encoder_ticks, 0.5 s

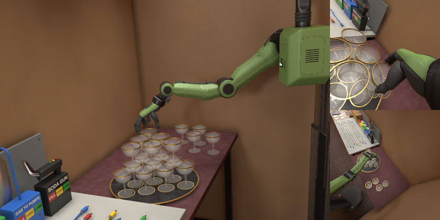R joints 51 -4 49 -63 0, 740 -101 220, 0 5 -100, 100 5 0, 77, tips 16 1 125, 24 94 126, 6 93 125, -11 43 56. Torso joints 821. Base. Camera 657 1489 774, 0 -96 -28, -100 2 -8
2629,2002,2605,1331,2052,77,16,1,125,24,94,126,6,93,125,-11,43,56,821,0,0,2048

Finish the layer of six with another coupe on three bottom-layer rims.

2626,2002,2600,1340,2052,79,16,0,125,24,96,126,6,94,126,-11,43,56,821,0,0,2048
